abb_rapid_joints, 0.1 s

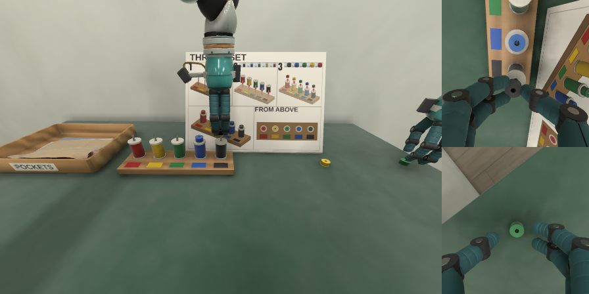R joints 63 61 -53 50 82 -81 -150, 548 -488 40, 1 1 -100, -87 50 -1, 40, tips 0 -29 146, 12 28 147, -12 28 147. L joints 106 29 -102 68 -68 69 57, 528 23 108, -2 -2 -100, 100 4 -2, 11, tips 0 14 145, 12 -15 146, -12 -13 147. Torso joints 481. Base. Head 3 32. Camera 198 5 258, 85 5 -53, 5 -100 0
T_ROB_R: MoveAbsJ [63.4,60.7,-53.2,50.3,81.8,-81.4,-149.7], vmax, fine, tool0;
T_ROB_R: g_MoveTo 40.1;
T_ROB_R: Set_thumb [0.0,-29.1,145.7];
T_ROB_R: Set_index [11.5,28.2,146.9];
T_ROB_R: Set_middle [-11.5,28.1,147.0];
T_ROB_L: MoveAbsJ [105.6,28.7,-101.6,68.4,-68.1,68.6,57.3], vmax, fine, tool0;
T_ROB_L: g_MoveTo 11.2;
T_ROB_L: Set_thumb [0.0,14.2,145.5];
T_ROB_L: Set_index [11.5,-14.9,146.2];
T_ROB_L: Set_middle [-11.5,-13.3,146.6];
Set_torso [481.3];
Set_base [0.0,0.0,0.0];
Set_head [3.1,32.1];

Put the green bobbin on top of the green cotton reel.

T_ROB_R: MoveAbsJ [62.7,59.8,-53.3,49.3,81.5,-80.3,-150.1], vmax, fine, tool0;
T_ROB_R: g_MoveTo 33.8;
T_ROB_R: Set_thumb [0.0,-25.3,145.2];
T_ROB_R: Set_index [11.5,24.9,146.4];
T_ROB_R: Set_middle [-11.5,24.8,146.5];
T_ROB_L: MoveAbsJ [105.4,28.3,-101.7,67.9,-68.2,68.5,57.2], vmax, fine, tool0;
T_ROB_L: g_MoveTo 0.0;
T_ROB_L: Set_thumb [0.0,7.0,142.5];
T_ROB_L: Set_index [11.5,-8.9,143.7];
T_ROB_L: Set_middle [-11.5,-8.0,145.2];
Set_base [0.0,0.1,0.0];
